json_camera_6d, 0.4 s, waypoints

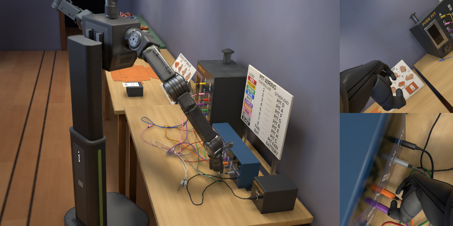R 244 244 1770, 21 7 98, 7 99 -8, 8, tips 15 25 90, 15 54 92, 5 37 58, -8 35 52, -18 33 46. L -250 -390 2338, 28 84 47, -93 35 -7, 13, tips 14 -22 90, 14 -58 92, 5 -37 62, -8 -34 55, -18 -33 50. Base. Camera 994, 5 -91 -42
{"right": {"position": [0.244, 0.244, 1.770], "rotation": [0.976, -0.087, -0.200, 0.071, 0.994, -0.084], "gripper": 0.008, "thumb": [0.015, 0.025, 0.090], "index": [0.015, 0.054, 0.092], "middle": [0.005, 0.037, 0.058], "ring": [-0.008, 0.035, 0.052], "little": [-0.018, 0.033, 0.046]}, "left": {"position": [-0.250, -0.390, 2.338], "rotation": [0.225, 0.419, -0.879, -0.934, 0.349, -0.073], "gripper": 0.013, "thumb": [0.014, -0.022, 0.090], "index": [0.014, -0.058, 0.092], "middle": [0.005, -0.037, 0.062], "ring": [-0.008, -0.034, 0.055], "little": [-0.018, -0.033, 0.050]}, "base": [0.000, 0.000, 0.000]}

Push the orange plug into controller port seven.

{"right": {"position": [0.244, 0.244, 1.773], "rotation": [0.976, -0.086, -0.200, 0.071, 0.994, -0.084], "gripper": 0.006, "thumb": [0.015, 0.027, 0.090], "index": [0.015, 0.052, 0.092], "middle": [0.005, 0.036, 0.062], "ring": [-0.008, 0.034, 0.055], "little": [-0.018, 0.033, 0.049]}, "left": {"position": [-0.250, -0.390, 2.338], "rotation": [0.224, 0.418, -0.880, -0.934, 0.351, -0.071], "gripper": 0.013, "thumb": [0.014, -0.021, 0.090], "index": [0.014, -0.057, 0.092], "middle": [0.005, -0.037, 0.061], "ring": [-0.008, -0.034, 0.055], "little": [-0.018, -0.033, 0.050]}, "base": [0.000, 0.000, 0.000]}
